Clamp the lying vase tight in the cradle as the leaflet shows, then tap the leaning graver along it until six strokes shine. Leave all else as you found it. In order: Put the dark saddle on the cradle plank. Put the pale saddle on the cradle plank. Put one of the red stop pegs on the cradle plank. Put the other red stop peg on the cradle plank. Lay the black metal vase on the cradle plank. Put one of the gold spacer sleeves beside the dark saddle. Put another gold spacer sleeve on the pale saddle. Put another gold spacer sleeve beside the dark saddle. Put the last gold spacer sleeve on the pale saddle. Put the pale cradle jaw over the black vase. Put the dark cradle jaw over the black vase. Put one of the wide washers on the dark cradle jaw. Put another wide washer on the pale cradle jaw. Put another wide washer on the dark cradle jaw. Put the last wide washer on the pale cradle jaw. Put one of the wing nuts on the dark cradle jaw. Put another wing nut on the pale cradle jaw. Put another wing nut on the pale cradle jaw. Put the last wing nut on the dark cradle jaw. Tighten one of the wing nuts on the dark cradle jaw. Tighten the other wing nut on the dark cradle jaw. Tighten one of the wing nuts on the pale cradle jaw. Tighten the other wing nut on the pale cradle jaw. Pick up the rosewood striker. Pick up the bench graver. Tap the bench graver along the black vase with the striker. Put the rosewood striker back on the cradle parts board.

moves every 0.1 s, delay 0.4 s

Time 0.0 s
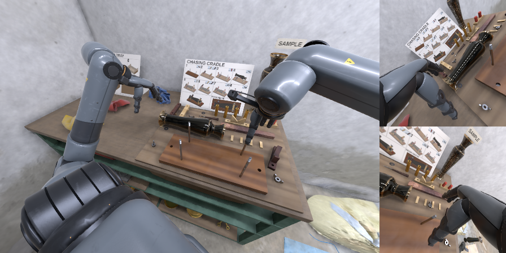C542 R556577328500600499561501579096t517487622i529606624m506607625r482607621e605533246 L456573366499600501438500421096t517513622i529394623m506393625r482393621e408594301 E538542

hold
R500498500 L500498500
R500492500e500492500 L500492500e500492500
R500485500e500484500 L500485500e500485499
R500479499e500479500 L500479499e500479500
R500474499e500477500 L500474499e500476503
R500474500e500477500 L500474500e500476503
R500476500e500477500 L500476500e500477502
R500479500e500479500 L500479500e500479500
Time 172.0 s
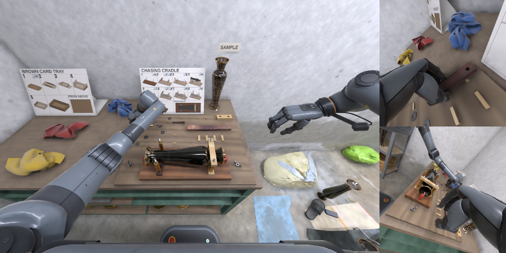C547 R588596332476597504404476516030t517524623i526570625m506570625r487540566e628552242 L422642386500600500600500498025t517476624i525435625m506435625r487460566e431592297 E500547

Lt502477493i499509496m500511496r500500497
Lt503475492i499512495m500511495
Lt502480494i499511496m500510496r500500497
Lr500500497
Li499512496
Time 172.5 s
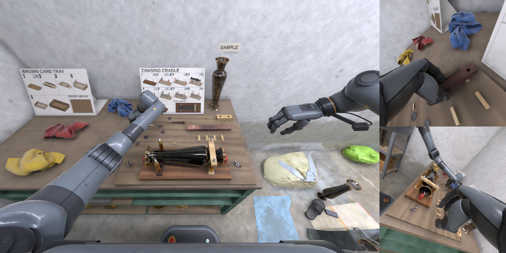C547 R588596332476597504404476516030t517524623i526570625m506570625r487540566e628552242 L421642386500600500600500498020t516474623i525438625m506437624r487460566e431592297 E500547

Lt503479494m500511496r500500497
Lt504478493i499513496m500512495r500500497
Lt504477493
Lt504475492i499514495m500513494r500499498
Lr500499498e496498500
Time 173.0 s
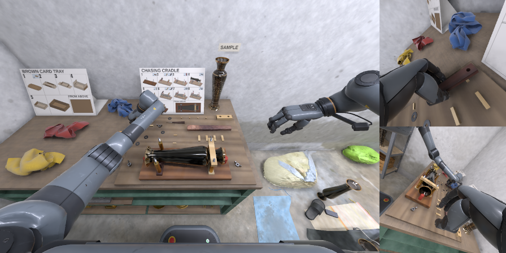C547 R588596332476597504404476516030t517524623i526570625m506570625r487540566e628552242 L421642386500600500600500498019t516473623i525438624m506437624r487460561e431592297 E500547

L501500501e490492502
Lr500499499e486488503
Le484485504
L502500501e484483503
Le486481505
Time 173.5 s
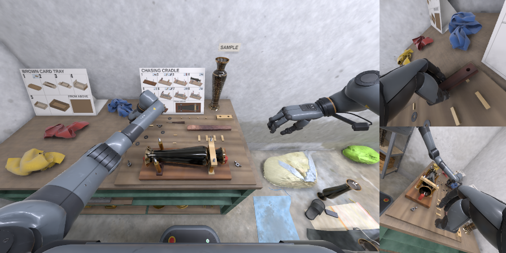C547 R588596332476597504404476516030t517524623i526570625m506570625r487540566e628552242 L421642387500600500600500498018t516473623i525438625m506437624r487459558e430592297 E500547

L502500500e487481505
Le489479506
Le491478506
L503501500e494476507
Le496476507
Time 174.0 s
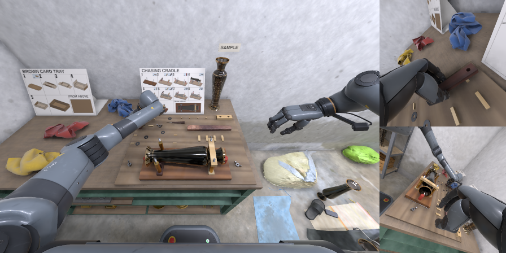C547 R588596332476597504404476516030t517524623i526570625m506570625r487540566e628552242 L421642387499600500600501499018t516472623i525438625m506437624r487458557e422584299 E500547

Le498476506
hold
hold
hold
L501491501500501500500
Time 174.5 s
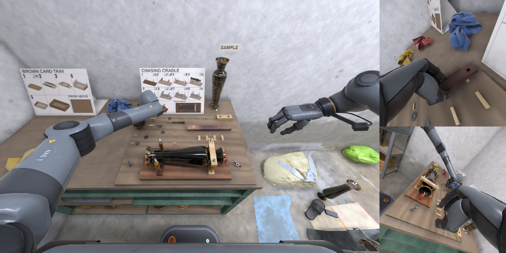C547 R588596332476597504404476516030t517524623i526570625m506570625r487540566e628552242 L421642387500600500600500499018t516472623i525438625m506437624r487458557e418572303 E500547

L501481501
L500471501e492483501
L499466499
L501464499500501500500
R499500500 L503468499500503500500
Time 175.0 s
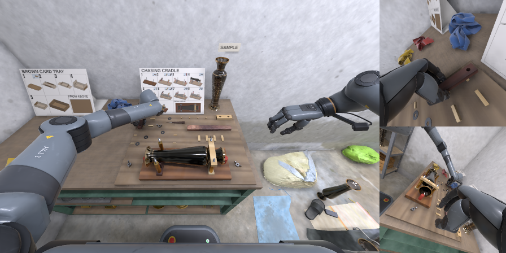C547 R588596332476597504404476516030t517524623i526570625m506570625r487540566e628552242 L422640386500600500600500498018t517473623i525438625m506438624r487458557e417568303 E500547

L504478500500511500500
L503489500500520499500
L503495499500525499500
L503495499501527499500
R500499499 L504495499501527499500e479490486
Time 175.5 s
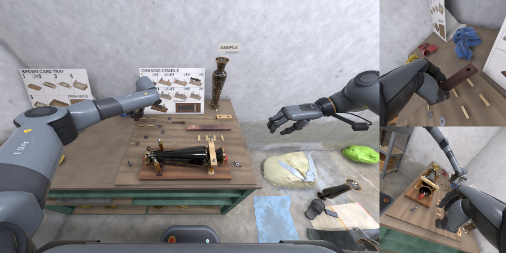C547 R588596332476597504404476516030t517524623i526570625m506570625r487540566e628552242 L422623386500600501600500495018t517473623i525438625m506438624r487458557e412559303 E500547

L505495500501527499500e480490485
R501500500 L505495500501528499500e481492485
L505496499501527499500e482494484
L504495499502526499500e484492486
L504497498501527499500
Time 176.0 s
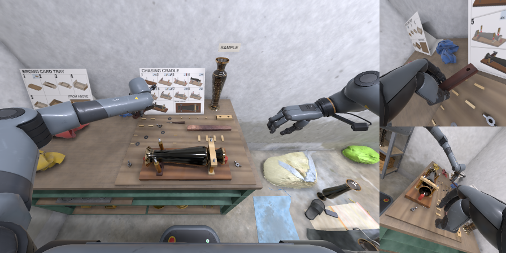C547 R588596332476597504404476516030t517524623i526570625m506570625r487540566e628552242 L425621386501600500586499449018t517473623i525438625m506438624r487458557e401555296 E500547

L505496498501527499500
L505496498501527499500
L504496499501527499500
L505496498501527499500
L507495495501527499500e493490490
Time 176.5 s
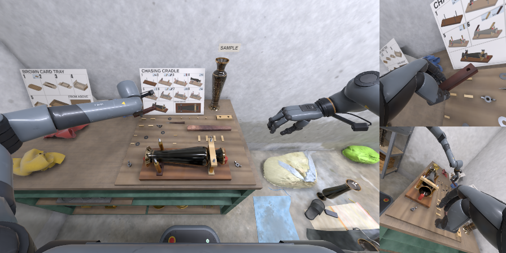C547 R588596332476597504404476516030t517524623i526570625m506570625r487540566e628552242 L427619385502600500551499414018t517473623i525438625m506438624r487458557e392551288 E500547

L510493490500527499500
L515489480500527499500
L520485471500527499500
L522484466499527499500
L522484465499528499500
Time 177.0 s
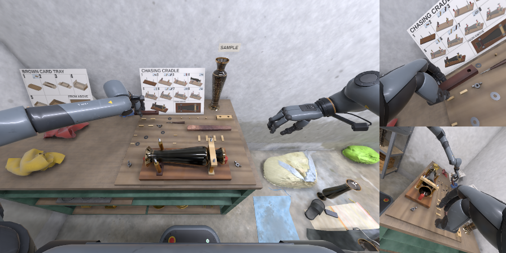C547 R588596332476597504404476516030t517524623i526570625m506570625r487540566e628552242 L431616383503600500502500400018t517473623i525438625m506438624r487458557e387548282 E500547

L522485465499528499500
L522486465498527499500
L522485465498527499500
L522485465499528499500
L522485464499529500500e500491496
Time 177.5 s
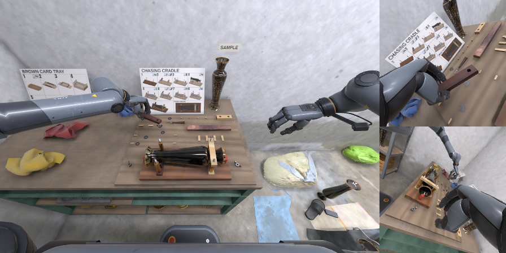C547 R588596332476597504404476516030t517524623i526570625m506570625r487540566e628552242 L442609368503600498453500411018t517473623i525438625m506438624r487458557e383541274 E500547

L522485464498528500500
L522484465498528500500
L522486466498528499500
L520489467498528499500
L518495470498526500500
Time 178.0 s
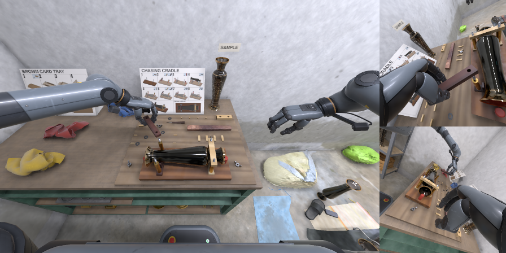C547 R588596332476597504404476516030t517524623i526570625m506570625r487540566e628552242 L453601350502600496416500445018t517473623i525438625m506438624r487458557e381536269 E500547

L515505476498520500500
L512514482499514500500
L506518489499507500500
L503519495
L501515498e501503503
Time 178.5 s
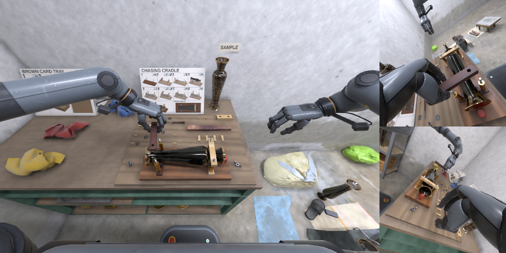C547 R588596332476597504404476516030t517524623i526570625m506570625r487540566e628552242 L464596333500600494400500490018t517473623i525438625m506438624r487458557e382536271 E500547

L500509499e500499500
hold
L500501500
hold
hold
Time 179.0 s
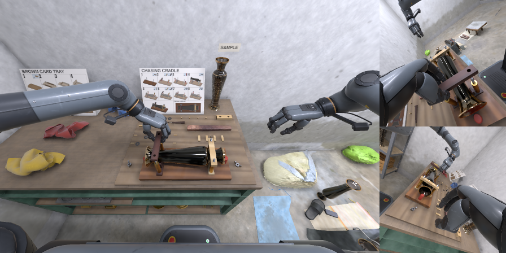C547 R588596332476597504404476516030t517524623i526570625m506570625r487540566e628552242 L467605329500600493400500499018t517473623i525438625m506438624r487458557e383539273 E500547

hold
L499500500
L498502501500500499500
L497503501499500498500
L497503501
L497504502499500499500
L498504502499500499500
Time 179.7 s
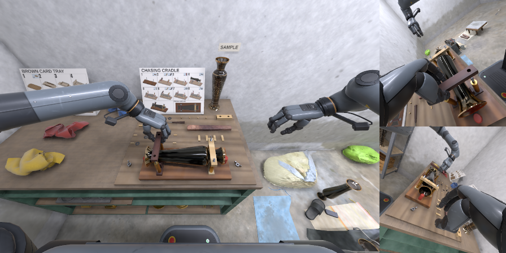C547 R588596332476597504404476516030t517524623i526570625m506570625r487540566e628552242 L467605329500600493400500499018t517473623i525438625m506438624r487458557e383538273 E500547

L499504501
L499503500
L500504499
L500504500
L500504500
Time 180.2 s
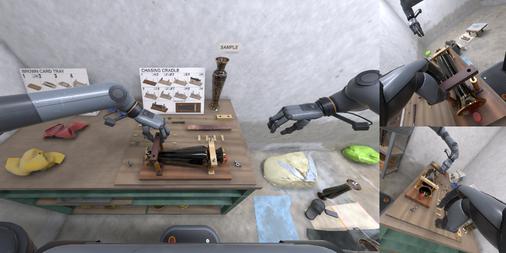C547 R588596332476597504404476516030t517524623i526570625m506570625r487540566e628552242 L465607330502600491400502499018t517473623i525438625m506438624r487458557e383540273 E500547

L500504500
L500505500
L500505500
L500505500
L500505500
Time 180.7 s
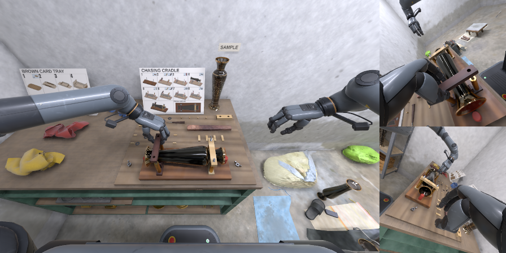C547 R588596332476597504404476516030t517524623i526570625m506570625r487540566e628552242 L465609330502600491400502499018t517473623i525438625m506438624r487458557e383541274 E500547

hold
L500501500
hold
hold
L500506500
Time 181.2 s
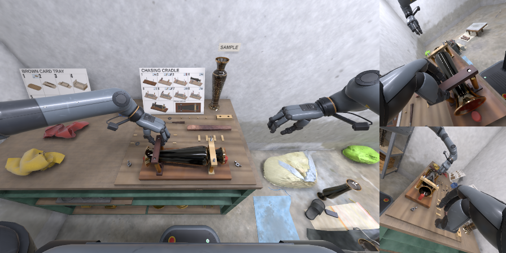C547 R588596332476597504404476516030t517524623i526570625m506570625r487540566e628552242 L465612330502600491400502499018t517473623i525438625m506438624r487458557e383542274 E500547

L500511500
L500511500
L500509500
L500507500
L500505501
hold
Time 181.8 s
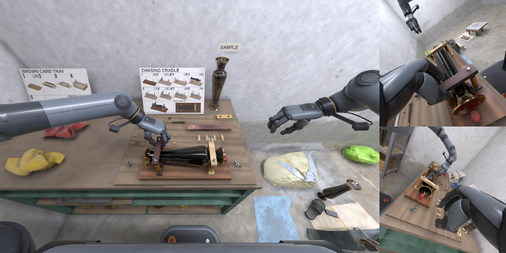C547 R588596332476597504404476516030t517524623i526570625m506570625r487540566e628552242 L465615330502600491400502499018t517473623i525438625m506438624r487458557e383543275 E500547

hold
hold
Rt500499501i500502501m500499500 L499504500
Rt500491502i501510502m500491494
Rt500479502i502523502m500481479
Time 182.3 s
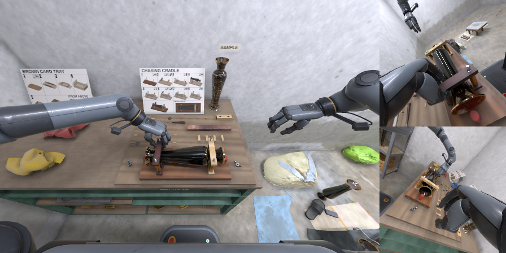C547 R588596332476597505404476516030t517524623i526570625m506570625r487540566e628552242 L465617330502600491400502499018t517473623i525438624m506438624r487458557e383544276 E500547

Rt500470499i503529499m500475462
Rt500473497i502524496m500484460
Rt500482496m500495476
Rm500498490
Rm500499495
Rt500499500
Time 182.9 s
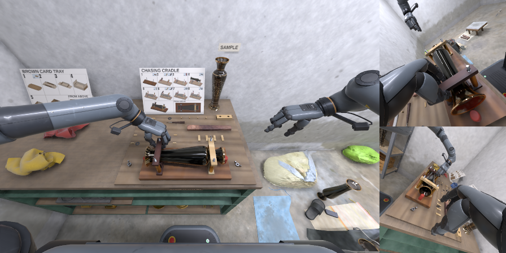C547 R588596332476597505404476516055t517500625i528597626m506546595r487540566e628552242 L465617330502600491400502499018t517473623i525438624m506438624r487458557e383544275 E500547

hold
hold
hold
Rt500505502i500497500 Lt501487497i499507498m500506498
R500499500t500510502i499491500 L500503501t500501500i500501500m500501500
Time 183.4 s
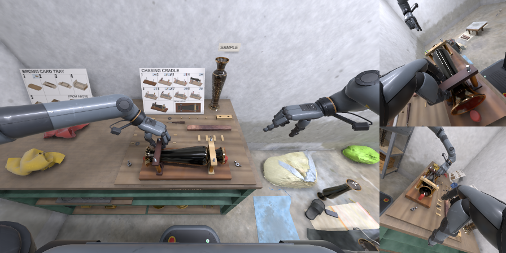C547 R588596332476597505404476516069t517487622i529601625m506544576r487540566e628552242 L465617330502600491400502499018t517473623i525438624m506438624r487458557e383544275 E500547

Rt500511501i499491499 Li500499500m500499500
R500499501t500511500 L499502500t500501500i500498500m500498500
R500499501t500510496i499494493 L499500500t500501500i500497500m500497500
R499497500t500512489i499490486 L500497500t500502500i500497500m500497500
R498492500t500512485i499488485 L500492500t500505500i501492500m500493500r500501504
R494487501t500510488i499490490 L500485500t500503500r500501505
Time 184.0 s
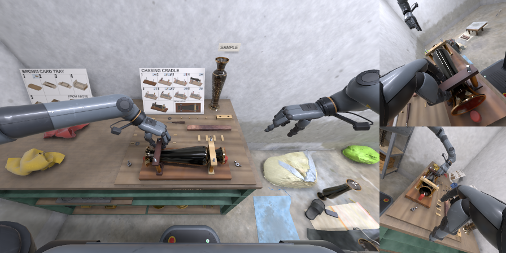C547 R588595332476597505404476516055t517496624i528592626m506543575r487540566e628552242 L465617330502600491400502499021t517476624i525438625m506438624r487458557e383544276 E500547

R479489504500502499500t500510493i499489496 L499474499t500501500m500495501r500501505
R463495508499503498500t500510497 L496466499r500501506e498485493
R453503510499504498500t501504499i500497499m500500499 L483468500500499498500e494483484
R448509511500505498500t501500500i500499500m500501500 L469474501501498497500
R447512511500505498500t500501500i500499500 L457485501502496496500r500500502
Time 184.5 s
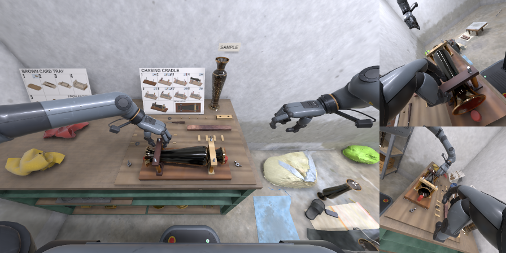C547 R587592332476597504404476516029t517514610i527577610m506543575r487540566e628551242 L465614330502600491400502499032t517479624i526430625m506431624r487459560e383543275 E500547

R447511511500504498500 L451493501502496495500r500500501
R448511511500504499500t500501500 L450497501502496494500
R448512512500505499500t500505499i499494498m500499498r500500498 L450497502502496495500
R448513512500505498500t500501500i500499500m500499500r500500501 L450497502502496495500
R447513511500504498500t500505499i500496499m500499498r500500499 L449497501502496495500
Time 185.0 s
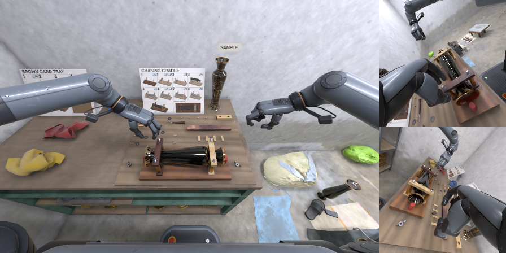C547 R563595337481598504405481524019t518521608i526569609m506544575r487540566e627553250 L454600330506600494400506496034t517478624i526428625m506429625r487460566e379536264 E500547

R447512511500504498500t500499500i500503501m500500501r500500501 L449497501502496495500
R448511511500505498500 L451497502502496495500
R448512511500505499500t500498501e475515535 L457497502502497496500
R448512512500504499500 L465498501501497497500
R448512512500504498500 L476499501500498498500
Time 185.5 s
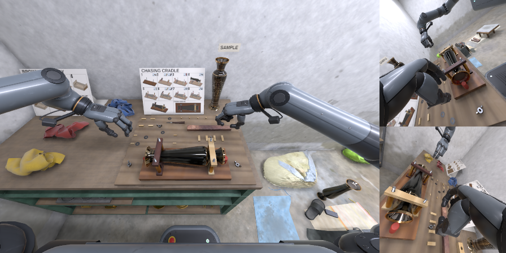C547 R536601343485599503406485531013t517525607i526566608m506543574r487540566e621564267 L426598330516599499402516488034t517478624i526428625m506429625r487460567e376532249 E500547

R448513511500505498500 L483499501500498498500
R448513511500505498500 L489500500
R448512511500504498500 L493500500
R447512511500504498500
R447512511500504498500 L500500500501500500500
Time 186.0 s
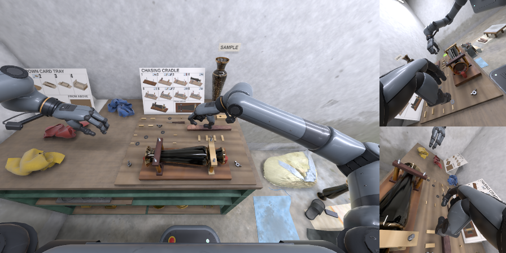C547 R509607349489599503408489538015t517524608i526568609m506544575r487540566e607572285 L406597331523597503404523483034t517478624i526428625m506429625r487460567e376531246 E500547

R448512511500505498500
R448512511500505498500 L500500500500500500500
R448513511500504498500
R448513511500504498500
R449514511500505498500
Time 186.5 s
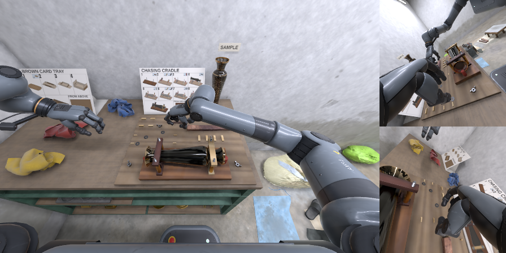C547 R481613355494600502411494546015t517524608i526568609m506544575r487540566e584578300 L402597331524597504405524483034t517478624i526428625m506429625r487460567e376531246 E500547

R449516510500505499500 L500499499
R456522509500504499500
R466527507500503498500
R476531505
R485532503501501500500e475503491
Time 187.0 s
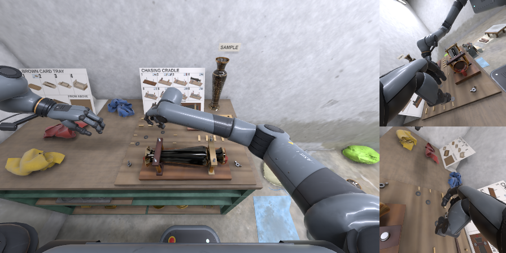C547 R454620361498600500415498553015t517524608i526568609m506544575r487540566e555578306 L402597331524597504405524483034t517478624i526428625m506429625r487460567e376531246 E500547

R492529502e486500494
R497522501e492499498 L501500500
R499515500e497498499
R500509500e499498500
hold
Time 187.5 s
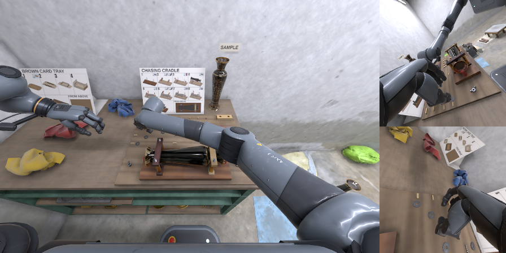C547 R438634364501600499417501556015t517524608i526568609m506544575r487540566e533578303 L402597331524597504405524483034t517478624i526428625m506429625r487460567e376531246 E500547

hold
hold
hold
hold
R500505499
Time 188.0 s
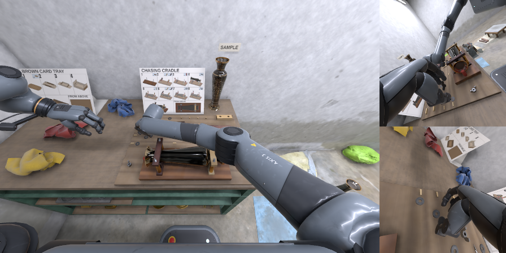C547 R437642364500600500418500557015t517524608i526568609m506544575r487540566e531577302 L402597331524597504405524483034t517478624i526428625m506429625r487460567e376531246 E500547

R500509499e497500499
R499510499e497498499
R499508499e497498500
R499507499e497498499
R500505500500500501500e498497500
R500502500
